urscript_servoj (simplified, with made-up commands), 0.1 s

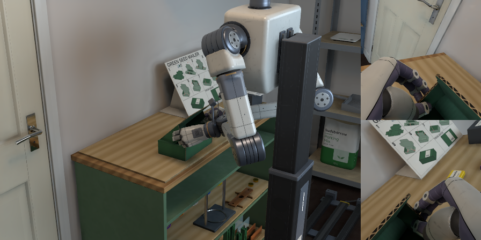R joints -33 10 -35 115 -80 -59 152, 349 -126 109, 81 26 -53, 33 -94 5, 0, tips 15 39 124, 24 55 126, 7 53 125, -10 43 56, -22 42 51. L joints -26 11 -47 110 -80 -70 154, 342 78 108, 81 -26 -52, -34 -94 -6, 4, tips 15 -35 125, 24 -56 125, 7 -53 125, -10 -43 56, -22 -42 51. Torso joints 888. Base. Camera -677 1542 903, 53 -76 -38, -82 -57 0
right: servoj([-0.5811, 0.1732, -0.6193, 2.0044, -1.3881, -1.0312, 2.6595])
right: rq_move(255)
right: set_thumb([0.015, 0.039, 0.124])
right: set_index([0.024, 0.055, 0.126])
right: set_middle([0.007, 0.053, 0.125])
right: set_ring([-0.010, 0.043, 0.056])
right: set_little([-0.022, 0.042, 0.051])
left: servoj([-0.4576, 0.1885, -0.8288, 1.9249, -1.4016, -1.2266, 2.6945])
left: rq_move(244)
left: set_thumb([0.015, -0.035, 0.125])
left: set_index([0.024, -0.056, 0.125])
left: set_middle([0.007, -0.053, 0.125])
left: set_ring([-0.010, -0.043, 0.056])
left: set_little([-0.022, -0.042, 0.051])
set_torso([0.888])
set_base([0.000, 0.000, 0.0000])

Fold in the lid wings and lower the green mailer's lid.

right: servoj([-0.5824, 0.1769, -0.6197, 2.0012, -1.3853, -1.0349, 2.6579])
right: rq_move(254)
right: set_thumb([0.014, 0.051, 0.119])
right: set_index([0.022, 0.047, 0.123])
right: set_middle([0.007, 0.052, 0.125])
right: set_ring([-0.011, 0.042, 0.056])
right: set_little([-0.021, 0.041, 0.052])
left: servoj([-0.5019, 0.2064, -0.8452, 1.9837, -1.4137, -1.2398, 2.6669])
left: rq_move(183)
left: set_thumb([0.015, -0.018, 0.124])
left: set_index([0.024, -0.073, 0.125])
left: set_middle([0.006, -0.068, 0.125])
left: set_ring([-0.010, -0.043, 0.059])
left: set_little([-0.022, -0.041, 0.052])
set_base([0.000, 0.000, 0.0001])
